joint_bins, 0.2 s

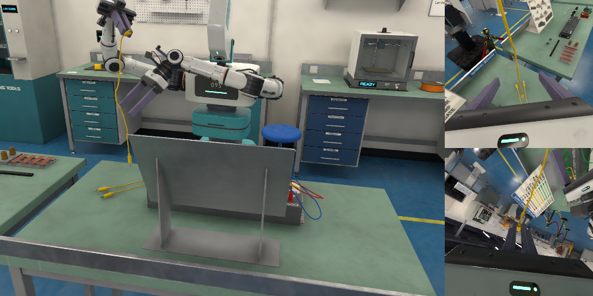R joints 114 41 -46 72 -84 86 158, 560 -194 605, 67 62 -41, -74 58 -33, 13. L joints 104 -5 -76 78 -111 67 44, 528 -228 327, 54 -53 -65, -70 -71 1, 109. Torso joints 363. Base. Camera 1675 448 725, -89 -24 -39, -27 96 3

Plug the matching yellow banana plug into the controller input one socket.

128 128 128 128 128 128 128 1 128 109 126 97 129 121 116 138 128 128 128 128
